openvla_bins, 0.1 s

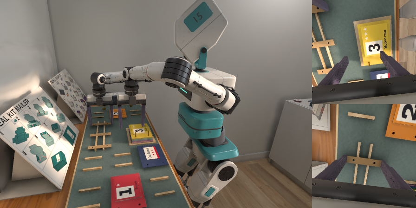R -315 108 1048, -4 94 34, 97 -5 24, 105. L -121 104 913, -3 94 35, 97 -5 24, 98. Base. Camera 505, 3 -94 -35

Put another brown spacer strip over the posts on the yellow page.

138 118 122 128 128 128 196 114 132 113 128 128 128 234 128 128 128
